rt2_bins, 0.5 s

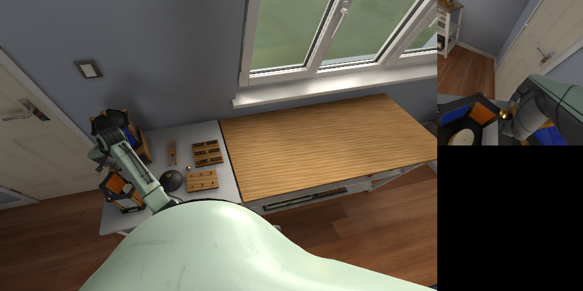R 571 402 949, 0 0 -100, 46 89 0, 23, tips 20 27 149, 20 84 150, 8 53 89, -13 49 80. Base. Camera 101 -12 1667, 56 -10 -82, -18 -98 0

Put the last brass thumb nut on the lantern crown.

0 135 59 126 128 128 128 205 128 128 128 128 128 128 128 128 128 128 128 128 128 128 128
